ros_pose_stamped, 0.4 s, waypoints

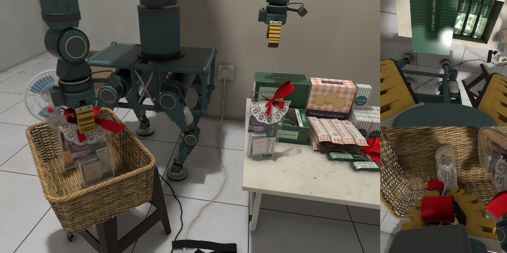R 5 -586 203, 0 0 -100, -70 71 0, 0. L 457 -86 302, 0 0 -100, 0 -100 0, 87. Camera 364 -1123 555, -16 85 -51, 98 19 1
right_pose: {position: {x: 0.0046, y: -0.5863, z: 0.2026}, orientation: {x: -0.378, y: 0.926, z: 0.001, w: 0.001}}
right_gripper: {position: 0.0000}
left_pose: {position: {x: 0.4570, y: -0.0861, z: 0.3024}, orientation: {x: 1.000, y: 0.000, z: 0.000, w: 0.000}}
left_gripper: {position: 0.0870}

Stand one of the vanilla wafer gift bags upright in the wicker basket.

right_pose: {position: {x: 0.0049, y: -0.5861, z: 0.1929}, orientation: {x: -0.377, y: 0.926, z: 0.001, w: 0.001}}
right_gripper: {position: 0.0400}
left_pose: {position: {x: 0.4571, y: -0.0861, z: 0.3022}, orientation: {x: 1.000, y: 0.000, z: 0.000, w: 0.000}}
